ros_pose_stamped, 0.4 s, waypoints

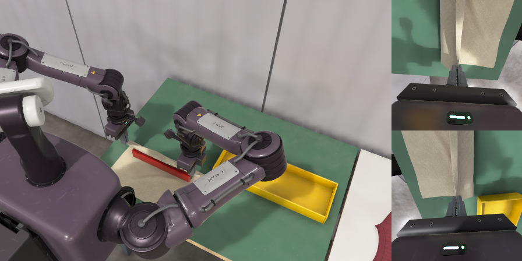R 440 -124 100, 0 0 -100, 100 -1 0, 2. L 442 159 97, 1 0 -100, -100 0 -1, 2. Base. Camera -167 -465 1162, 56 30 -77, 48 -88 0
right_pose: {position: {x: 0.4398, y: -0.1238, z: 0.1005}, orientation: {x: 0.709, y: 0.705, z: -0.001, w: 0.002}}
right_gripper: {position: 0.0018}
left_pose: {position: {x: 0.4419, y: 0.1586, z: 0.0971}, orientation: {x: -0.707, y: 0.707, z: -0.002, w: 0.002}}
left_gripper: {position: 0.0018}
base: {forward: 0.0000, left: 0.0000, turn_left: 0.000}

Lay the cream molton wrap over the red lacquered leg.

right_pose: {position: {x: 0.4222, y: -0.1245, z: 0.0466}, orientation: {x: 0.709, y: 0.705, z: -0.003, w: 0.001}}
right_gripper: {position: 0.0000}
left_pose: {position: {x: 0.4239, y: 0.1591, z: 0.0458}, orientation: {x: -0.707, y: 0.707, z: -0.001, w: 0.000}}
left_gripper: {position: 0.0000}
